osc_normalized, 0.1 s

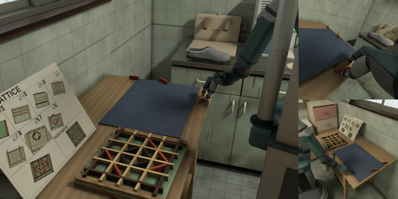R 214 497 31, -23 34 -91, 73 68 7, 10, tips 15 29 125, 15 64 126, 6 44 74. Base. Camera -1008 19 662, 75 48 -45, 55 -84 1

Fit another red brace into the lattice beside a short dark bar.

[-0.002, -0.001, -0.014, 0.000, 0.000, 0.000, 0.79, 0.000, 0.000, 0.000, 0.000, 0.000, 0.000, 0.000, 0.000, 0.000, 0.000, 0.000, 0.000]
